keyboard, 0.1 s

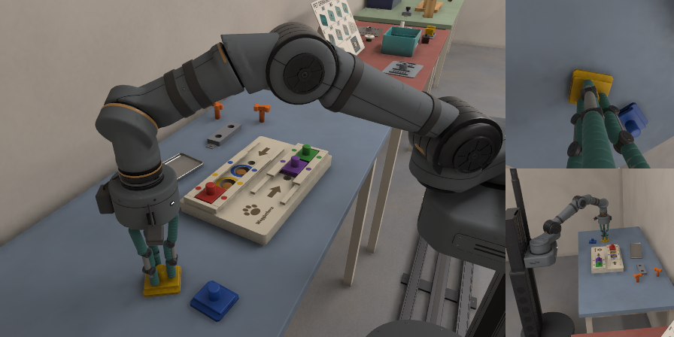R -164 525 486, 1 100 0, 46 0 89, 21. Base. Camera 555, 0 54 84, 100 0 0

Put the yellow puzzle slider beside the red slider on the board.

> d1 r5 w2 x6
